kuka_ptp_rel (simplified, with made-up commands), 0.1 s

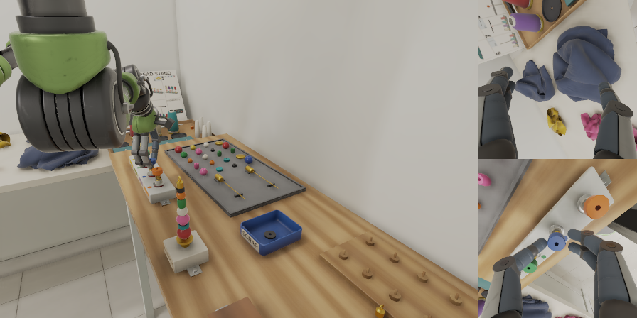R joints -35 -4 97 -17 -56 -153, 437 -2 80, -1 0 -100, -97 -23 1, 32, tips 0 -25 145, 12 24 147, -12 24 146. L joints 28 8 94 -6 -108 -8, 520 467 149, 49 27 -83, -80 -25 -55, 126, tips 0 75 145, 12 -74 147, -12 -74 147. Torso joints 812. Base. Camera -157 -542 419, 84 37 -40, 41 -91 1

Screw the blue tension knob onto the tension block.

R: GRIP(22.5)
R: SET_thumb({thumb_x 0.0, thumb_y -5.9, thumb_z 1.9})
R: SET_index({index_x 0.0, index_y 3.9, index_z 0.8})
R: SET_middle({middle_x 0.0, middle_y 4.0, middle_z 0.8})
L: PTP_REL {A1 0.00, A2 -0.02, A3 0.05, A4 0.00, A5 -0.01, A6 -0.01}
